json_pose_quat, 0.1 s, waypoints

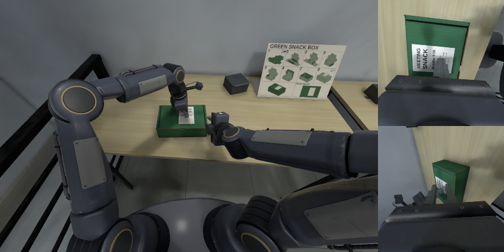R 427 -128 160, 81 13 -57, -58 4 -82, 22. L 525 -35 106, -1 -21 -98, -100 6 0, 0. Base. Head -5 52. Camera 47 -7 630, 61 -5 -79, -9 -100 0
{"right": {"position": [0.427, -0.128, 0.160], "rotation": [0.372, -0.636, 0.617, -0.279], "gripper": 0.022}, "left": {"position": [0.525, -0.035, 0.106], "rotation": [0.076, 0.682, -0.724, 0.071], "gripper": 0.000}, "base": [0.000, 0.000, 0.000], "head": [-0.086, 0.907]}

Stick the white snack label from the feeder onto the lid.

{"right": {"position": [0.426, -0.127, 0.161], "rotation": [0.373, -0.638, 0.612, -0.280]}, "left": {"position": [0.505, -0.034, 0.100], "rotation": [0.076, 0.685, -0.721, 0.070]}, "head": [-0.076, 0.912]}
